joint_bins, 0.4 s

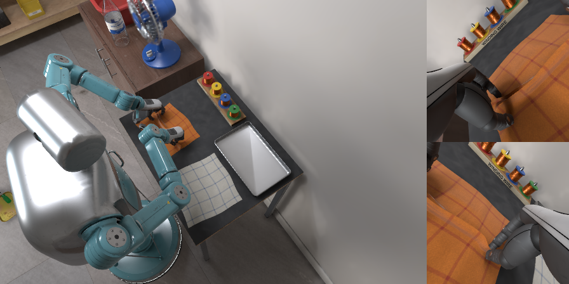R joints 52 -14 -88 77 9 -88 83, 389 168 23, 0 0 -100, 99 12 0, 0, tips 14 33 124, 18 46 124, 7 45 63. L joints 3 75 -38 127 11 -53 76, 364 345 15, 1 0 -100, -99 -12 -1, 22, tips 15 -21 125, 15 -73 126, 7 -43 74. Torso joints 324. Base. Camera 260 -483 1250, 20 41 -89, 89 -46 -2

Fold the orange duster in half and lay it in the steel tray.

128 128 128 128 128 128 128 0 128 128 128 128 128 128 128 128 128 128 129 128 129 128 128 128 15 129 120 126 129 137 126 128 128 126 128 128 128 128
